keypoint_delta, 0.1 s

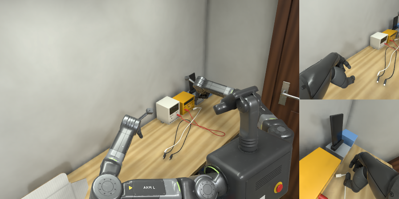R 259 924 1486, -23 96 15, 63 3 77, 8, tips 17 31 107, 18 63 108, 7 43 74, -10 40 66, -21 39 59. L -111 781 979, 28 92 27, 52 9 -85, 14, tips 15 -27 124, 16 -68 126, 7 -43 74, -10 -40 66, -21 -39 60. Base. Camera 1012, -4 52 86, 100 7 0

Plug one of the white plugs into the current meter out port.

R496508498502501498506500506t500498500i500502500m500500500r500500499l500500500 L500500500502500496498499504t500500500i499499500m500499500r500500499l500500500 B500500500
